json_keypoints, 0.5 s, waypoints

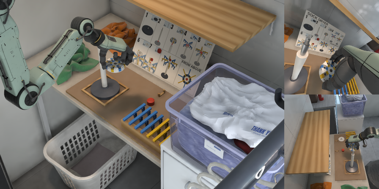R 504 161 245, 0 0 -100, 100 -8 0, 77, tips 19 4 149, 31 100 150, 8 100 150, -13 50 68. Camera 22 -1264 1437, 28 68 -68, 91 -41 -3
{"arm": {"points": [503.4, 160.7, 364.6, 455.7, 164.8, 244.4, 552.1, 157.0, 244.7], "thumb": [19.2, 4.2, 149.1], "index": [30.7, 99.6, 150.2], "middle": [8.3, 100.5, 149.7], "ring": [-13.5, 50.5, 68.4]}}

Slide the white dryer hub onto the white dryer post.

{"arm": {"points": [488.3, 226.7, 501.3, 447.0, 228.0, 381.3, 529.9, 225.4, 381.4], "thumb": [19.8, 23.2, 149.1], "index": [29.8, 89.4, 149.7], "middle": [8.2, 91.1, 148.5], "ring": [-13.5, 50.8, 67.6]}}
